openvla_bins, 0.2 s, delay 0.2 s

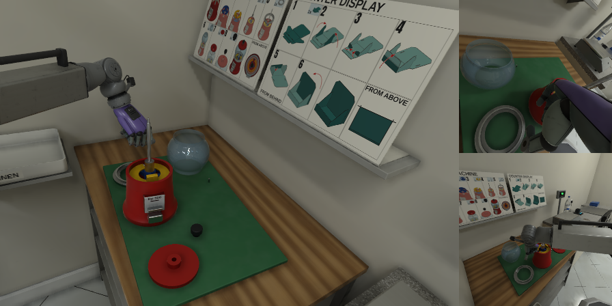R -288 -29 928, -26 73 64, 86 48 -20, 22, tips 16 16 108, 17 69 105, 6 37 87, -8 31 78, -18 32 70. Base. Camera 646, 12 -85 -51

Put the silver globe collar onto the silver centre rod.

134 148 151 127 93 117 25 128 127 128 129 124 126 128 127 127 128 128 128 128 128 128 128 128 128
